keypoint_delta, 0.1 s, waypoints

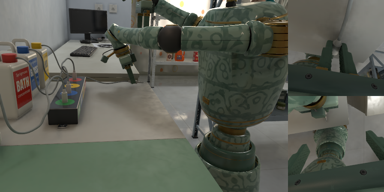R -4 51 1027, 0 100 0, -23 0 97, 110. L -37 263 979, 36 93 4, -14 1 99, 15. Camera 296, 2 32 95, 100 -5 0

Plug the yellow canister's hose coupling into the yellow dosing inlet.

R500500499501500501501500501 L495461485472509482468509511
